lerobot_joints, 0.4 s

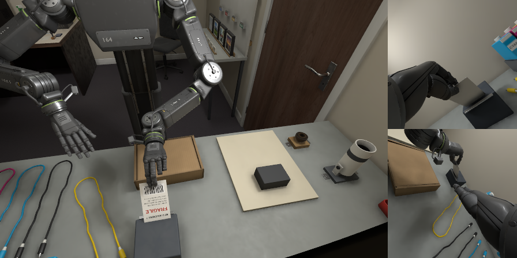R joints 35 59 -56 124 45 -59 28, 443 -171 175, -2 -2 -100, 84 55 -3, 25, tips 46 87 63, 23 120 81, 4 128 85, -15 122 82, -34 103 71. L joints 40 22 -72 83 -44 -56 98, 635 57 161, 73 -2 -68, -68 1 -73, 0, tips 13 -34 103, 20 -42 105, 5 -43 104, -9 -36 47, -18 -35 43. Torso joints 880. Base. Camera 948 115 650, -72 14 -68, 19 98 0
{"right_j1.pos": 35.4, "right_j2.pos": 58.7, "right_j3.pos": -56.0, "right_j4.pos": 124.0, "right_j5.pos": 44.6, "right_j6.pos": -59.4, "right_j7.pos": 27.6, "right_grip.pos": 30, "right_thumb_x.pos": 46.4, "right_thumb_y.pos": 87.2, "right_thumb_z.pos": 62.9, "right_index_x.pos": 22.9, "right_index_y.pos": 120.2, "right_index_z.pos": 81.3, "right_middle_x.pos": 4.1, "right_middle_y.pos": 128.5, "right_middle_z.pos": 85.4, "right_ring_x.pos": -14.6, "right_ring_y.pos": 121.7, "right_ring_z.pos": 81.9, "right_little_x.pos": -33.8, "right_little_y.pos": 103.3, "right_little_z.pos": 71.4, "left_j1.pos": 40.0, "left_j2.pos": 22.4, "left_j3.pos": -72.1, "left_j4.pos": 83.2, "left_j5.pos": -43.8, "left_j6.pos": -55.5, "left_j7.pos": 97.6, "left_grip.pos": 0, "left_thumb_x.pos": 13.1, "left_thumb_y.pos": -34.1, "left_thumb_z.pos": 103.5, "left_index_x.pos": 19.7, "left_index_y.pos": -42.4, "left_index_z.pos": 105.4, "left_middle_x.pos": 4.8, "left_middle_y.pos": -43.3, "left_middle_z.pos": 103.9, "left_ring_x.pos": -9.0, "left_ring_y.pos": -35.8, "left_ring_z.pos": 47.0, "left_little_x.pos": -18.4, "left_little_y.pos": -35.0, "left_little_z.pos": 43.1, "t1.pos": 879.6, "forward.pos": 0.0, "left.pos": 0.0, "turn_left.pos": 0.0}

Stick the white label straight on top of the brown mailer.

{"right_j1.pos": 37.3, "right_j2.pos": 49.8, "right_j3.pos": -58.6, "right_j4.pos": 124.3, "right_j5.pos": 39.7, "right_j6.pos": -66.0, "right_j7.pos": 30.5, "right_grip.pos": 30, "right_thumb_x.pos": 45.6, "right_thumb_y.pos": 87.6, "right_thumb_z.pos": 62.9, "right_index_x.pos": 22.7, "right_index_y.pos": 120.2, "right_index_z.pos": 81.8, "right_middle_x.pos": 4.1, "right_middle_y.pos": 128.2, "right_middle_z.pos": 85.6, "right_ring_x.pos": -14.5, "right_ring_y.pos": 121.6, "right_ring_z.pos": 82.0, "right_little_x.pos": -33.8, "right_little_y.pos": 103.3, "right_little_z.pos": 71.5, "left_j1.pos": 35.1, "left_j2.pos": 30.9, "left_j3.pos": -73.0, "left_j4.pos": 102.6, "left_j5.pos": -44.3, "left_j6.pos": -65.7, "left_j7.pos": 92.8, "left_grip.pos": 0, "left_thumb_x.pos": 14.2, "left_thumb_y.pos": -43.5, "left_thumb_z.pos": 99.9, "left_index_x.pos": 18.0, "left_index_y.pos": -36.0, "left_index_z.pos": 102.9, "left_middle_x.pos": 4.5, "left_middle_y.pos": -38.6, "left_middle_z.pos": 101.5, "left_ring_x.pos": -9.1, "left_ring_y.pos": -35.9, "left_ring_z.pos": 46.7, "left_little_x.pos": -18.0, "left_little_y.pos": -35.0, "left_little_z.pos": 43.2, "t1.pos": 879.2, "forward.pos": 0.0, "left.pos": 0.1, "turn_left.pos": 0.0}
